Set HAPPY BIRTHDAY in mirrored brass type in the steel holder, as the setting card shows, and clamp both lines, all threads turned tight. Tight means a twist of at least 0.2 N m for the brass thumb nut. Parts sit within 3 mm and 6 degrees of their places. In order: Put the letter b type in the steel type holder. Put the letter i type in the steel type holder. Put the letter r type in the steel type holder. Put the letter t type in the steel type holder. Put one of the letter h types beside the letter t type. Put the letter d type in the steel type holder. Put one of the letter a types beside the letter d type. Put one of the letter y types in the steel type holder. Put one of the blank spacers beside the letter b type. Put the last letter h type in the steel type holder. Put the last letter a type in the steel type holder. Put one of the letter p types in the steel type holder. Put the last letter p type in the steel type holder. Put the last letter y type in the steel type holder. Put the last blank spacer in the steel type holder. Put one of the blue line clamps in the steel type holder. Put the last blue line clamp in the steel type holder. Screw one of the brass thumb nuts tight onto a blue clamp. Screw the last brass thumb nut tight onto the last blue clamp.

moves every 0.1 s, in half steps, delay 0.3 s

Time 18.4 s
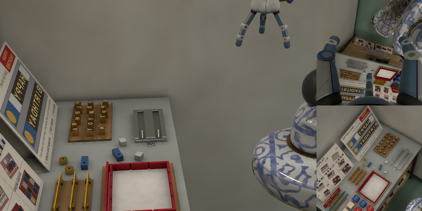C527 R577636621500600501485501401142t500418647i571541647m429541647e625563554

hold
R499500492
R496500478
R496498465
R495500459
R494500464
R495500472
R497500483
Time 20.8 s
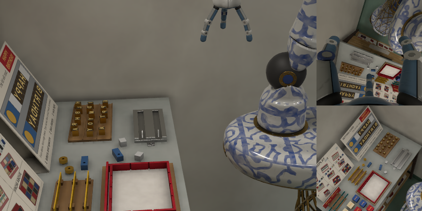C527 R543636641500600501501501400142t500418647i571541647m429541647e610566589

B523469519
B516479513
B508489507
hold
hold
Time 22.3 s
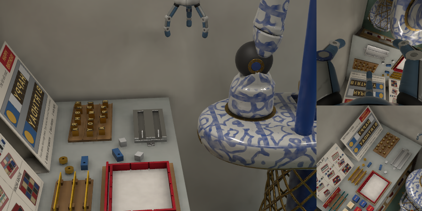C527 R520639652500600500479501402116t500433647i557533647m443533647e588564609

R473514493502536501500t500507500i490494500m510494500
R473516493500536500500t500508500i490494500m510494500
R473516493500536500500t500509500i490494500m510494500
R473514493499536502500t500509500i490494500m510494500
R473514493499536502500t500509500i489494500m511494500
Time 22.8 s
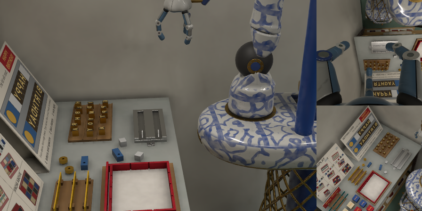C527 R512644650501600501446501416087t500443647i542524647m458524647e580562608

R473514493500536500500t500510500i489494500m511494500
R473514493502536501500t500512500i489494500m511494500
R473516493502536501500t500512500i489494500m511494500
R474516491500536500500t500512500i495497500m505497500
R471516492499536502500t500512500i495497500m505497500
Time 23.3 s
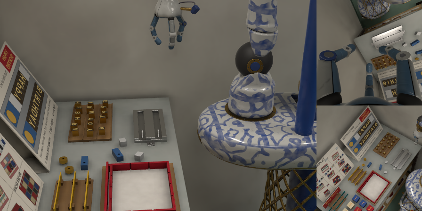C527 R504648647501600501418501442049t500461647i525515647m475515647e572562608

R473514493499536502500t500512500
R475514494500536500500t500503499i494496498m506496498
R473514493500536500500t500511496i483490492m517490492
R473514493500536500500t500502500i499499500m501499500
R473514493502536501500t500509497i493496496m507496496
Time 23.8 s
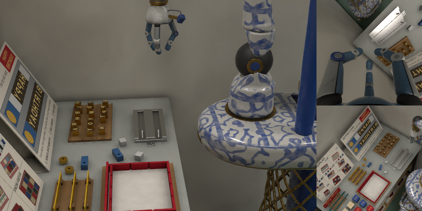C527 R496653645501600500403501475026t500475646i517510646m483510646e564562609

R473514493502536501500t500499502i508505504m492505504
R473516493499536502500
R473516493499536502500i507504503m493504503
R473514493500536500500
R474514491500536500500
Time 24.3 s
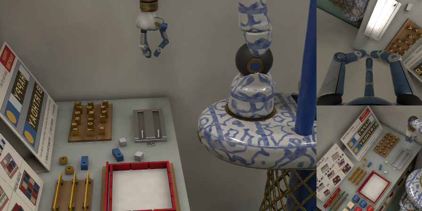C527 R489657643501600500400501507020t500480646i515509646m485509646e556563609

R473516493502536501500
R473516493502534501500
R473514493499534502500
R473514493499536502500
R473514493500536500500
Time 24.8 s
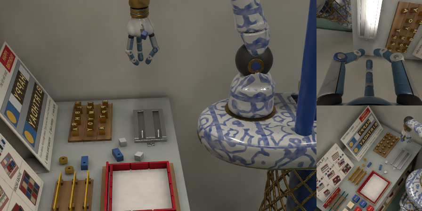C527 R482661641501600500408501540025t500479647i518510647m482510647e548564609

R473514493500536500500
R474516491500536500500
R473516493502536501500
R473514493500536503500
R473514493499536502500
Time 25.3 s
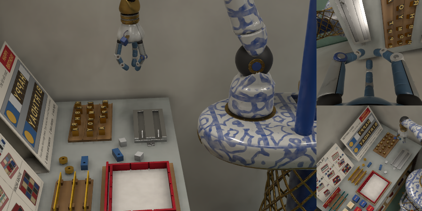C527 R474666639501600500431501572025t500479647i518510647m482510647e540567609

R473514493500536500500
R473516493500536500500
R473516493502536501500
R473514493502536501500
R474514491499536502500
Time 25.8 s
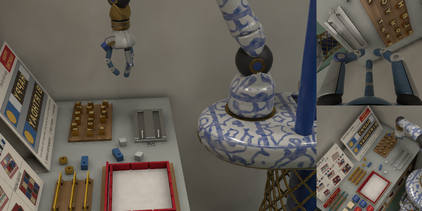C527 R466670637501600499460501592025t500479647i518510647m482510647e533570607

R474516491499536502500
R473514493502536501500
R473514493502536501500
R473514493500536500500
R473514493500536500500
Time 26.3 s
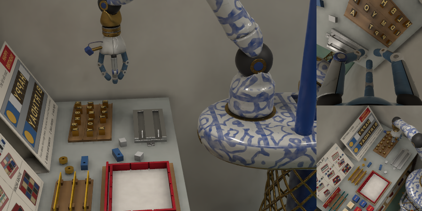C527 R459674635500600500491501600025t500479647i518510647m482510647e525574605

R473516493499534502500
R474516491499534502500
R476514492502534501500
R476512492502532501500
R484510496500524500500
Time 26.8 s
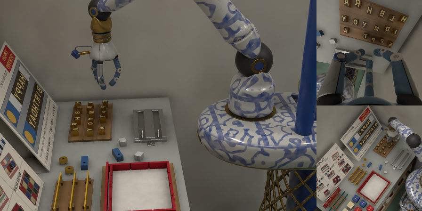C527 R451679632500600499529501596025t500479647i518510647m482510647e518580602

R491506499500514500500
R496502499
R498500499499502502500
hold
hold
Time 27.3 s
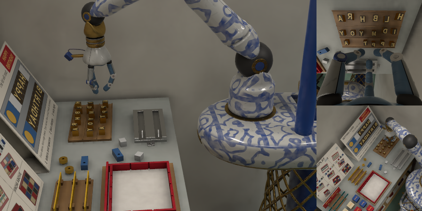C527 R448681632500600499544500590025t500479647i518510647m482510647e514583600

R487508501500492500500t500498500i501501500m499501500
R475518504500482500500
R464528509500474500500
R457534508502468501500i501500500m499500500
R454536509502466501500
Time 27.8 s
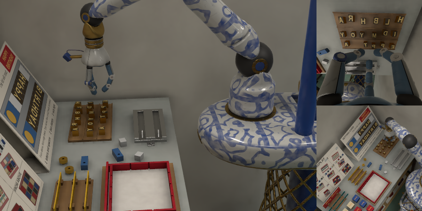C527 R444684632500600499536501593028t500478647i519511647m481511647e512585601

R454536509500466500500
R456536510499470502500
R459536510500472503500
R468532507502478501500
R477524505500484500500
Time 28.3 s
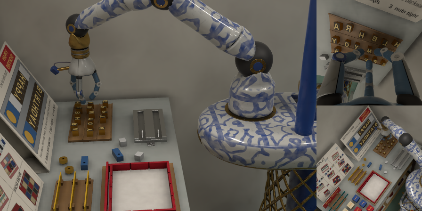C527 R431694634501600499506501600029t500477647i519511647m481511647e501597606

R489516502
R497510500500498503500
R500504500
R500502500
hold
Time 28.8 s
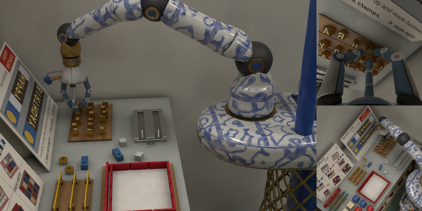C527 R427699635501600500496500600029t500477647i519511647m481511647e497604609

hold
hold
R502510501
R502520501
R500522503
R500520503
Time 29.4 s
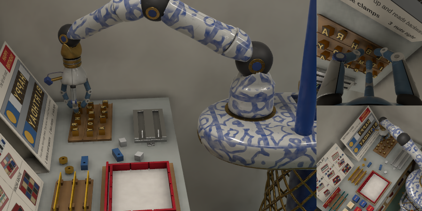C527 R427700635500600500496500600029t500477647i519511647m481511647e497604609

R500516500
R501514498
hold
hold
hold
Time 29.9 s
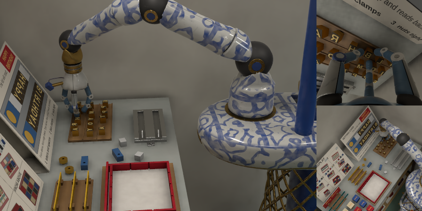C527 R427705636500600500496500600029t500477647i519511647m481511647e495606609

Rt500505500i496498500m504498500
hold
Rt500505500i496498500m504498500
Rt500505500i495497500m505497500
Rt500503500i499500500
Rt500503499i496498498m504498498
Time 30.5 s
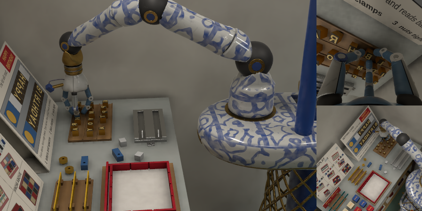C527 R427706636500600500496500600022t500482647i517509647m484509647e495606609

Rt500506496i492495495m508496495
Rt500508496i489494494m510494494
Rt500506497i492495496m507496496
hold
Rm507496496
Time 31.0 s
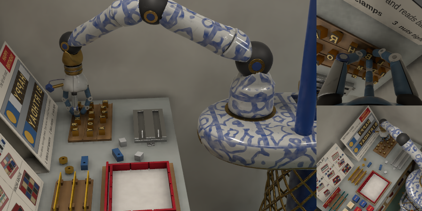C527 R427706636500600500496500600018t500484646i515509646m486508646e495606609

Rm508495496
Rt500506497i492495496
R500492500t500507497i491495496
R500476500
R509462501m509495496
R522454501
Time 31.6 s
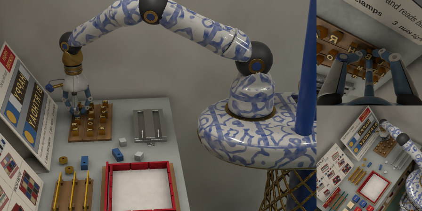C527 R427705636500600500496500600018t500483646i515509646m485508646e495606609

R540460502i491494495
R565480505t500508496i489494494m510494494
R584494506498500499500
R595500504m510494495
R600502505i490494495
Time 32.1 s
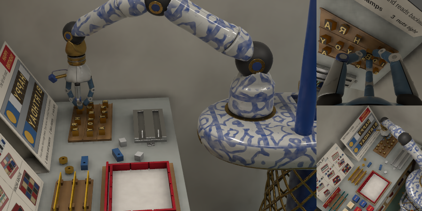C527 R436696636499600500496500600018t500484646i515508646m486508646e503595608

R601502506
R601500506
R600500505
R600502505
R597502506
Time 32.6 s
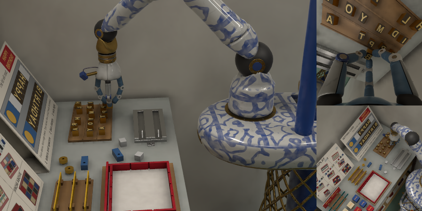C527 R461697638499600499495500600017t500484646i515509646m485508646e518580608

R587502506
R573506505500498497500
R554510504
R535516503
R519518501
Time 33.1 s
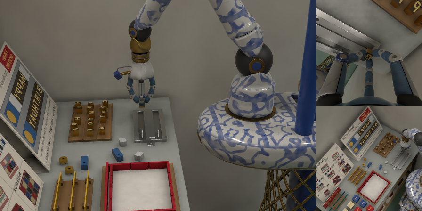C527 R489697639499600500494500600017t500484646i515509646m485508646e531571610

R507514500
R500508500
R500504500
hold
hold
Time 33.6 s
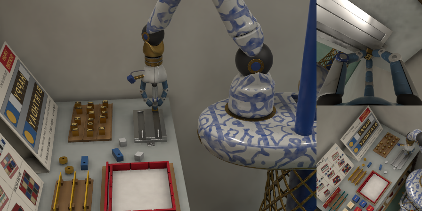C527 R494701640500600499494501600017t500484646i515509646m485508646e531572611

R502506504500498500500
R504512505
R502514504500498500500
R500512500
R500510500
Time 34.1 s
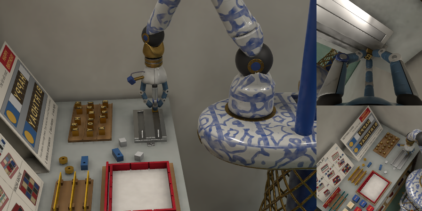C527 R494703640501600500493501600017t500484646i515509646m485508646e529572612

R500510500t500506497i493495496m508496496
R499506502t500502499i497498499m503498499
Rt500499500i501500500m499500500
Rt500499500i501501500m499501500
Rt500498500i502501500m498501500
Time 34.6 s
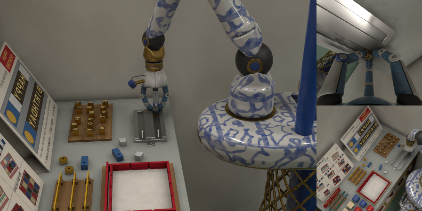C527 R494705641501600499493501600018t500483646i515508646m485508646e527573613

Rt500498500i503502500m498502500
R502502501t500496500i504503501m496503501
Rt500497500i505503501m495503501
Ri505504501m495504501
Rm495503501
Ri504503501m496503501
R499500502
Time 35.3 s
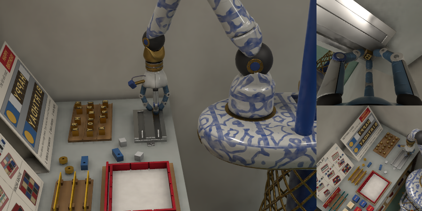C527 R494706641500600500493500600027t500478646i518510645m482510646e527574613

R499498504i503502502
R500500507500502500500
R501500508m500500501
R500500510500502500500m501499500
R499500509m502499500
R498500506i500501501m502499500
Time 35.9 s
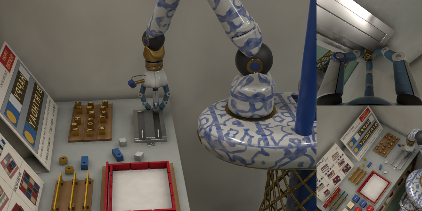C527 R494705642500600500494500600032t500477646i521512646m479513646e527574613

hold
Rt500501500
Rt500502499i500501500
R500500500i499501500
R501498496
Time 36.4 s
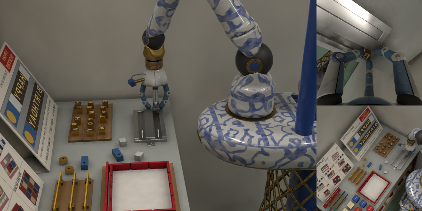C527 R494705643500600499494501600031t500477647i521512647m481511647e527574614

R500492493
R499480494i499499500
R496470499t500501501i497498500m502499500
R482464504t500501500i497497499m503498499
R461464509t500504499i493495497m507496497
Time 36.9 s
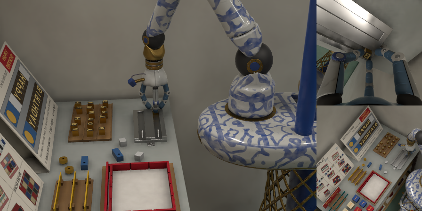C527 R494703642500600500494500600029t500478646i520512647m481511647e529573613

R436478513500496500500t500501500i499499499m501499500
R417494519t500503499i496498498m503498499
R406502521500496500500t500499501i502501502m497502502
R403502522500494500500
R402500523499494502500
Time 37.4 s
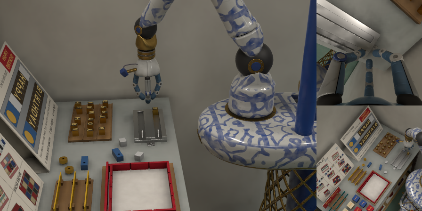C527 R483696645500600500493500600020t500481646i515509645m485509645e526574612

R402502523500496503500i501501500
R403502522500496503500
R407502519502494501500
R421502517
R435504515500498503500
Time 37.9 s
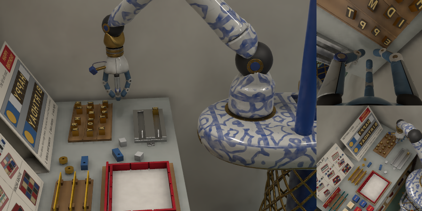C527 R456697651501600499488501599024t500480646i517510647m483510647e509588615

R452506512500498503500
R467510508500498503500
R483512503
R494510501
hold
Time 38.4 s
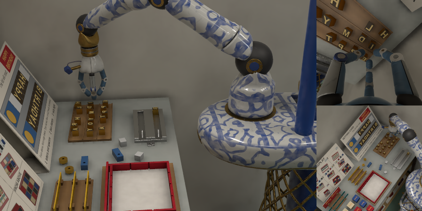C527 R437698655501600499485501599024t500480646i517510647m483510647e500600619

R500502500
hold
hold
hold
R500508500500498500500
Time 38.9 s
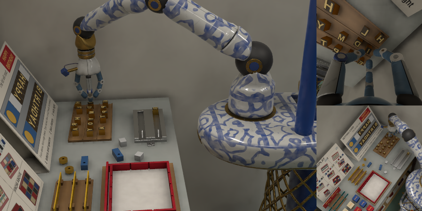C527 R436700655500600500485500599024t500480646i517510647m483510647e500601619

R501518498
R500520500
R500518500
R500516500
R500514500
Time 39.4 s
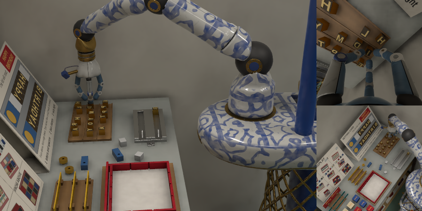C527 R436703655500600500484500599024t500480646i517510647m483510647e499602619

R500508500
hold
hold
Rt500503500i498498500m503498500
Rt500505500i496497500m505497500
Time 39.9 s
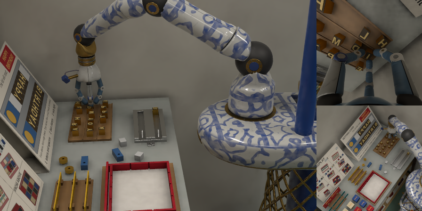C527 R436706655500600500484500599024t500480646i517510647m483510647e498604619

hold
Rt500501500i499500500m501499500
Rt500504498i495497497m505497497
Rt500507497i491495495m509495495
Rt500509495i489493493m512493493
Ri489494494
Ri490494495
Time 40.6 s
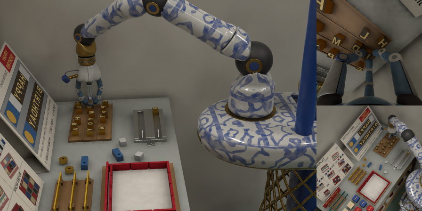C527 R436706655500600500484501599018t500483647i515509646m486508647e498604619

hold
Rm510494495
R500496500
R500484500
R503470500
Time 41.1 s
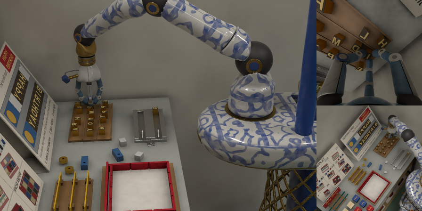C527 R436706655500600499484501599017t500483646i515508646m486508646e498604619

R512460497
R523456492
R544468483500502500500
R566488476498504499500
R580498471498504499500
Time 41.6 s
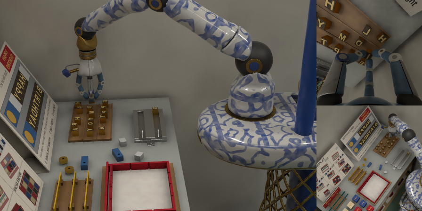C527 R439698654500600500484500599017t500483646i515508646m486508646e502597618

R588500470500504497500
R591500469501504498500
R589502468500506500500
R591502467498506499500
R591502467
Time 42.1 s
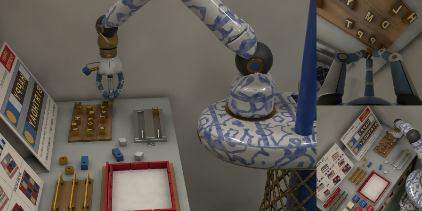C527 R463696645499600500488500599017t500483646i515508646m486508646e515582612

R587500469500504497500
R581502472500506497500
R569504476
R556508481500502497500
R538514485t500508497i490493495m509493495
